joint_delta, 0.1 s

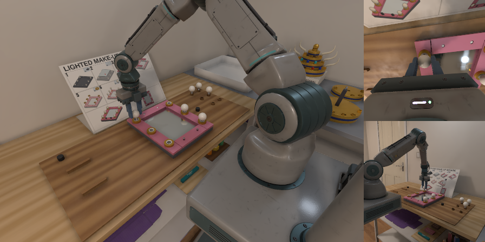R joints 24 51 36 96 -40 46 -142, 605 16 81, 0 0 -100, -12 -99 0, 34. Torso joints 540. Base. Camera 19 410 534, 52 -62 -59, -77 -64 0

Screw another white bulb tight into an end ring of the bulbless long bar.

R498503498500498497502497 B500500500
